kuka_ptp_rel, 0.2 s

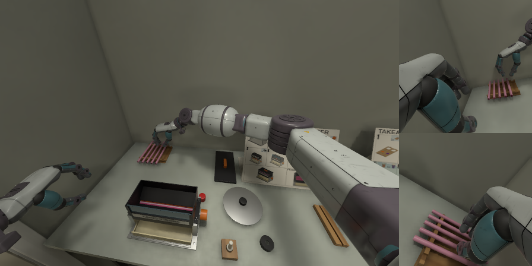R joints 110 29 -91 70 117 -35 -41, 911 25 104, 11 27 -96, 42 86 29, 18, tips 22 38 153, 30 77 155, 5 77 154. L joints 30 24 17 143 40 -74 16, 598 274 208, 48 -30 -82, -86 1 -51, 46, tips 21 -24 153, 30 -91 155, 6 -91 154. Torso joints 415. Base. Camera 230 -24 587, 81 -23 -54, -27 -96 0

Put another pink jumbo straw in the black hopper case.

R: PTP_REL {A1 -2.13, A2 -1.30, A3 1.73, A4 -3.33, A5 2.14, A6 -1.43, A7 -5.42}
L: PTP_REL {A1 -0.12, A2 -0.05, A3 0.01, A4 0.01, A5 -0.02, A6 0.06, A7 -0.06}
L: GRIP(46.8)
